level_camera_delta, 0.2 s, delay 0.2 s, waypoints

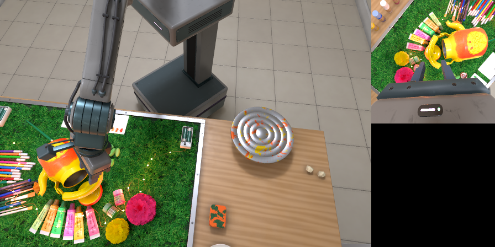R -258 584 153, -34 90 -25, -60 -1 80, 42. Camera 720, -1 89 45, 100 1 0

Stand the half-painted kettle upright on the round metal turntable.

R476569472500499500498
